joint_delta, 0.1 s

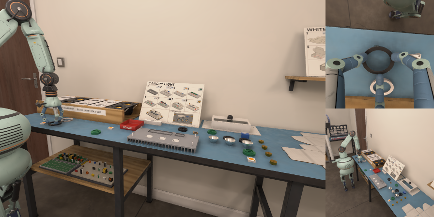R joints 118 36 138 36 12 -127, -185 -285 830, 0 0 -100, 90 -45 0, 56, tips 0 -36 146, 31 17 146, -31 18 146. Torso joints 273. Base. Camera -1104 465 1150, 29 -93 -22, -95 -30 3

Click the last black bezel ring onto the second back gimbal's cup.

R507428502370562628485t500507498i490494497m509495498 B500500500
